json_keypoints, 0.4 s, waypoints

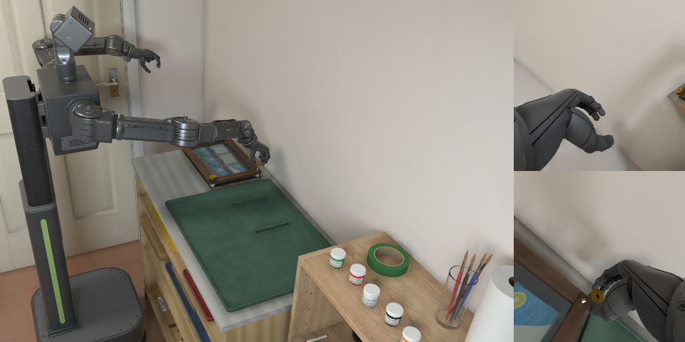R 728 -158 918, 0 0 -100, 100 0 0, 18, tips 12 23 104, 20 53 106, 5 54 105, -8 36 47, -18 35 43. L 461 391 1158, 42 4 -91, -90 -8 -42, 33, tips 13 -16 104, 20 -62 106, 5 -62 105, -8 -34 56, -18 -33 50. Base. Camera -142 -1773 2000, 40 75 -52, 90 -44 6
{"right": {"points": [728.8, -157.7, 1038.3, 709.3, -158.1, 918.4, 747.6, -158.0, 918.2], "thumb": [12.4, 22.8, 104.0], "index": [19.7, 53.0, 105.6], "middle": [5.2, 54.3, 105.0], "ring": [-8.2, 35.8, 46.8], "little": [-18.4, 35.3, 42.7]}, "left": {"points": [411.2, 386.4, 1266.8, 437.4, 388.7, 1146.7, 485.6, 393.0, 1169.1], "thumb": [12.6, -16.4, 104.3], "index": [20.0, -62.2, 105.5], "middle": [5.3, -62.4, 105.4], "ring": [-8.0, -34.1, 55.7], "little": [-17.6, -32.9, 50.3]}, "base": [0.0, 0.0, 0.000]}

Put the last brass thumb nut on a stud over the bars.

{"right": {"points": [729.4, -150.9, 1032.2, 717.6, -151.4, 912.2, 741.4, -151.0, 912.2], "thumb": [13.8, 33.3, 101.2], "index": [18.8, 47.1, 104.0], "middle": [4.9, 48.3, 102.9], "ring": [-8.2, 35.9, 46.6], "little": [-18.1, 35.3, 42.6]}, "left": {"points": [410.8, 384.8, 1267.2, 437.3, 387.6, 1147.2, 485.0, 391.7, 1169.5], "thumb": [12.7, -16.3, 104.3], "index": [19.9, -61.8, 105.5], "middle": [5.2, -62.4, 105.3], "ring": [-8.0, -34.1, 55.8], "little": [-17.5, -32.9, 50.3]}, "base": [0.1, 0.7, 0.000]}
